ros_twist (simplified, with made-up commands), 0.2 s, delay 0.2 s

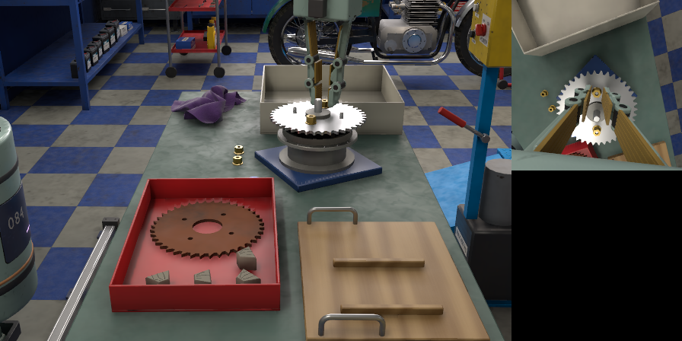R 728 262 146, 0 0 -100, 89 -46 0, 25. Camera 635 -1069 561, -4 91 -41, 100 4 -1

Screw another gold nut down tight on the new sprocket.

twist: {linear: {x: 0.005, y: -0.001, z: 0.000}, angular: {x: 0.00, y: 0.00, z: 1.54}}
gripper: {position: 0.025}
